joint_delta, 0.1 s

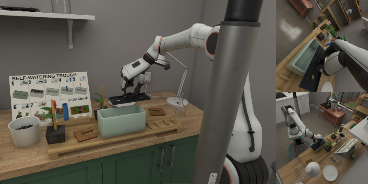R joints -17 15 89 17 83 -135, 571 300 223, 25 9 -96, -36 93 0, 13, tips 21 42 177, 21 89 179, 9 64 89, -14 60 80, -31 59 73. Torso joints 527. Base. Camera -339 318 579, 93 -6 -35, -5 -100 5

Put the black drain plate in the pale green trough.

R464463565522453529487t502518495i502482495m500500500r500500500l501500500 B500500500
